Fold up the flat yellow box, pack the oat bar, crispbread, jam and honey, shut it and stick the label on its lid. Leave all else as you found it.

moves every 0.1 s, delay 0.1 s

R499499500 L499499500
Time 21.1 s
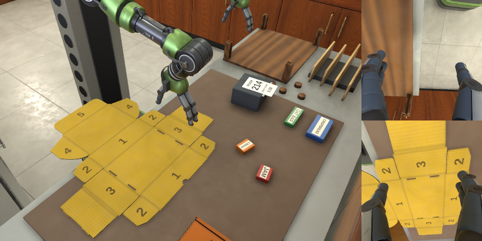C544 R496654419500600500577500436126t500425646i512574647m488574647e443567453 L568654578500600500423500564126t500575645i512426647m488426647e497579567

B501497499
B503489497
B506477494
B509465491
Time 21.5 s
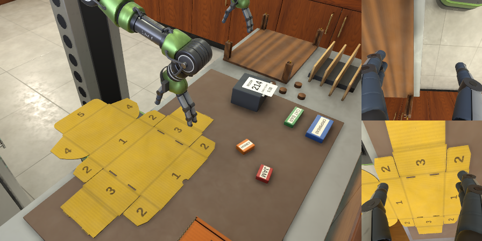C544 R494654415499600499576500436126t500425646i512574647m488574647e440567449 L568655574500600500424500564126t500575645i512426647m488426647e496579563

R496501496 B511454488
B513446485
B515440483
B516436482
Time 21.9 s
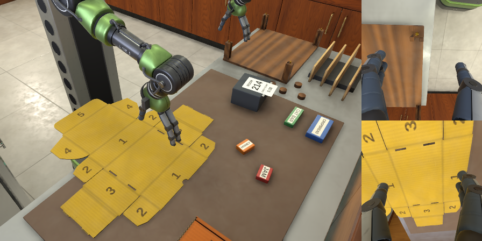C544 R478654391500600500574500432126t500425646i512574647m488574647e427567428 L558654546500600500426500568126t500575645i512426647m488426647e487579540

B516434482
B516434483
B516436483
B515441484
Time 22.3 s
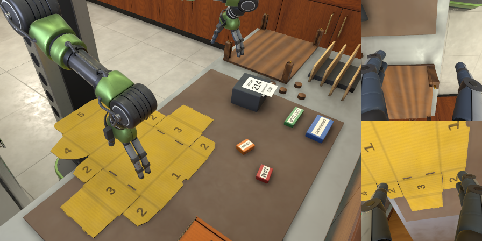C544 R459654364500600500570500429126t500425646i512574647m488574647e409567403 L546654515500600500430500571126t500575645i512426647m488426647e475579511

B513448485
B511456488
B508466491
B505478494
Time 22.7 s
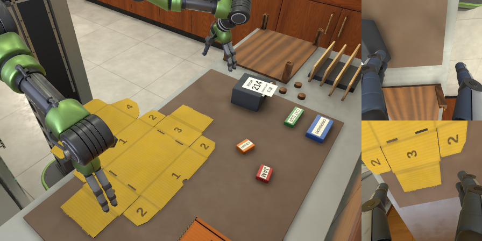C544 R443654344500600501568500426126t500425646i512574647m488574647e395567386 L536653492500600501432500574126t500575645i512426647m488426647e465579491

B503490497
hold
hold
hold
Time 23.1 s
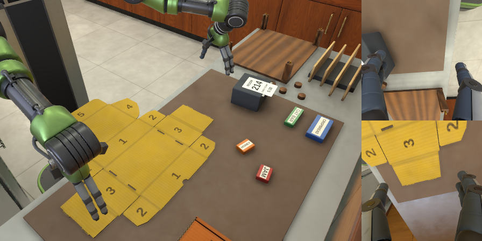C544 R442654342500600500567500426126t500425646i512574647m488574647e393567384 L536654490500600500433500574126t500575645i512426647m488426647e464579489

hold
hold
hold
hold
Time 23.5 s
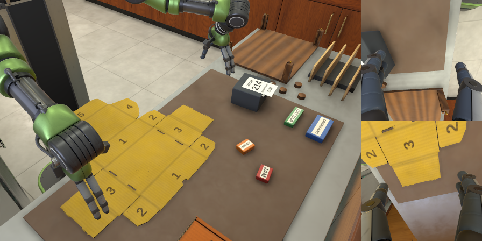C544 R442654342500600500567500426126t500425646i512574647m488574647e394567383 L536654489500600500433500574126t500575645i512426647m488426647e464579489

hold
hold
R495507525498511498500t500506500i500494500m500494500 L500500484500489492500t500493500i500507500m500507500
R488513549497521497500t500512500i500488500m500488500 L501499467501477484500t500488500i500512500m500512500
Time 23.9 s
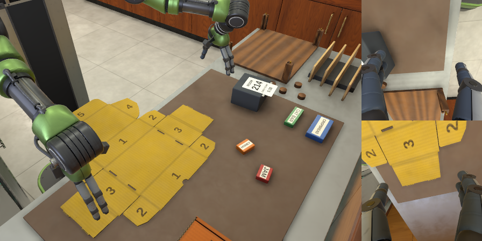C544 R442654343500600500566499425126t500426646i512572647m488572647e393568384 L536654489501600500431501573126t500574646i512428647m488428647e463579489

R480516570497529495500i500489500m500489500 L499498453501468479500t500488500i500512500m500512500
R476510576498531494500t500511499i500490499m500490499 L497497451502464480500t500489500i500511500m500511500
R474505577499532494500t500511500i500489500m500489500 L495497451502463484500t500489500i500511500m500511500
R474501577500531494500t500511500i500489500m500489500 L496498451503463487500t500489500i500511500m500511500
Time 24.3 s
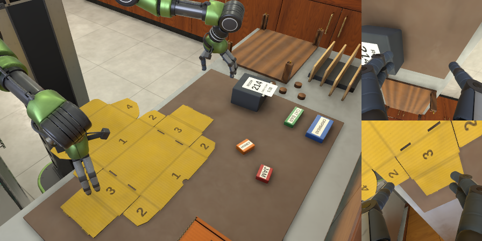C544 R435659367505600495536494407100t500441646i512558647m488558647e373580404 L536654473523597508411517542099t500559646i512443647m488443647e458581486

R473497575502531495500t500512500i500488500m500488500 L496497451504463490500t500489500i500511500m500511500
R472494575504530495500t500511500i500489500m500489500 L495497450505462491500t500489500i500511500m500511500
R470491573505530495500t500511500i500489500m500489500 L492496450505461492500t500489500i500511500m500511500
R468488573507530495500t500512500i500488500m500488500 L490494449505460493500t500500499i500500499m500500499
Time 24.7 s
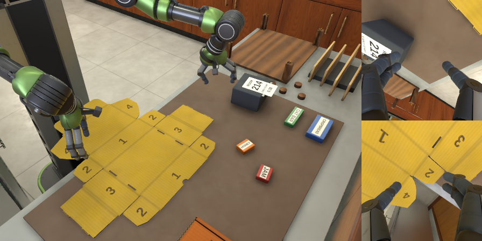C544 R427657392508600495502495400073t500455646i512544647m488544647e350583421 L535653457527593524404527503072t500545646i512456647m488456647e461579480

R466485572508530496500t500512500i500488500m500488500 L487492449505459493500t500493499i500505499m500505499
R465483571510529496500t500512500i500488500m500488500 L486490448504458493500t500497500i500503500m500503500
R465481569513528497500t500512500i500488500m500488500 L485489446503455493500t500495500i500505500m500505500
R465479567515528498500t500512500i500488500m500488500 L485488445502453493500t500494500i500505500m500505500
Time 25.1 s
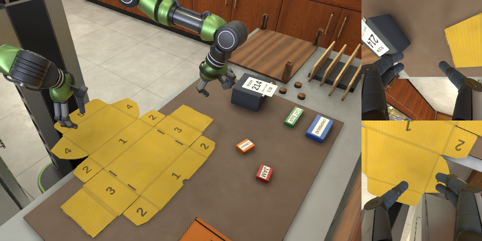C544 R416652415512599501468505405045t500469646i512531647m488531647e326578430 L531650440519589540416536460064t500541645i512460646m488460646e466576472

R464477566518527499500t500513500i500487500m500487500 L485487444501451494500t500485498i500512499m500512499
R464477561519525500500t500503500i500498500m500498500 L484486443501449495500t500496500i500503500m500503500
R473483543515518500500t500508497i500494498m500494498 L483485442501447497500t500503500i500499500m500499500
Rt500504500i500496500m500496500 L482485441501446498500
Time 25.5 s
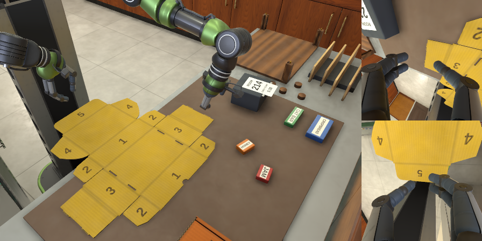C544 R404645436514598517443522421026t500479645i512522647m488522647e305569428 L526646421499588548453542422051t500534645i512465646m488465646e471571463

R495497507t500507498i500494499m500494499 L482485440501446500500
Rt500513495i500490497m500490497 L482485440500446501500
Rt500500501i500498500m500498500 L483485440499446502500
Rt500503499i500497499m500497499 L483486443499449503500
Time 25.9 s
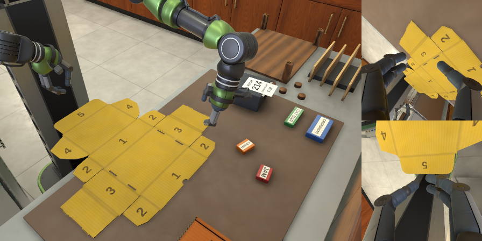C544 R403644437515597519441524423007t500489642i512513645m488513645e303568427 L520641400470587539507543410058t500538645i512463646m488463646e475566454

Rt500494503i500504502m500504502 L488489459499463503500
Ri500502501m500502501 L492494478
Rt500496502 L497497493499493500500
hold
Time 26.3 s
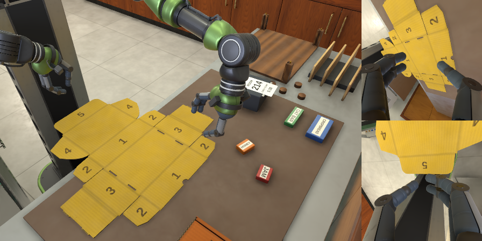C544 R403644437515597519441525423015t500484645i512516646m488516646e303568427 L516639389457586527534543416058t500538645i512463646m488463646e476563450

hold
hold
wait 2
R499500502 L499499502
hold
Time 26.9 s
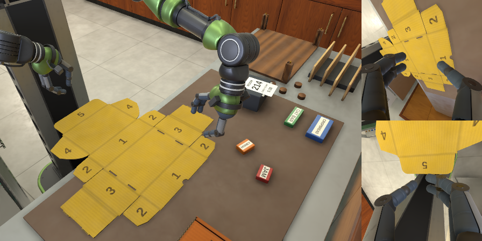C544 R403644437515597519441524423016t500483646i512516646m488516646e303568427 L516639389458587526534542416058t500538645i512463646m488463646e476564451

hold
hold
L499499501
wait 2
R500501501 L499501501
R500507501e501508499 L499507501e501507499
